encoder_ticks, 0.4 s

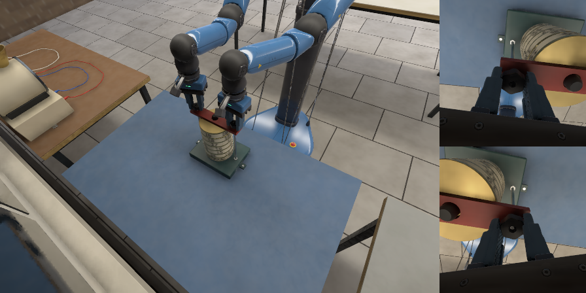R joints -8 48 58 0 -106 168, 683 -126 257, 0 0 -100, 35 -94 0, 30. L joints -16 52 50 0 -102 -168, 684 45 256, 0 0 -100, -7 -100 0, 31. Torso joints 738. Base. Camera 1089 318 800, -44 -39 -81, -58 81 -8
1952,2596,2708,2049,840,3956,30,1869,2644,2612,2050,889,137,31,738,0,0,2048

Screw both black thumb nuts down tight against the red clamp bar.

1953,2597,2707,2049,840,3879,42,1869,2643,2613,2050,888,210,42,738,0,0,2048
